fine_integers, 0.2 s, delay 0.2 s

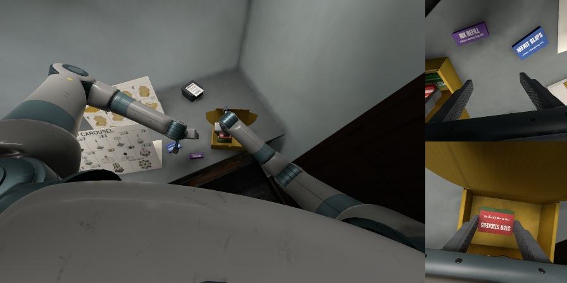R 570 18 79, 29 2 -96, 11 -99 1, 74. L 493 227 120, 39 4 -92, -11 99 0, 101. Base. Camera 116 16 875, 44 8 -90, 18 -98 0
57016,1816,7862,-30951,-1796,-4571,7377,49293,22654,11996,-1566,27397,246,10133,0,0,0

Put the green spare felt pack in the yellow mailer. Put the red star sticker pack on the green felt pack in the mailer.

57382,1596,3601,-30964,-1807,-4068,7171,49330,22563,11988,-1556,27404,305,10133,18,1,4
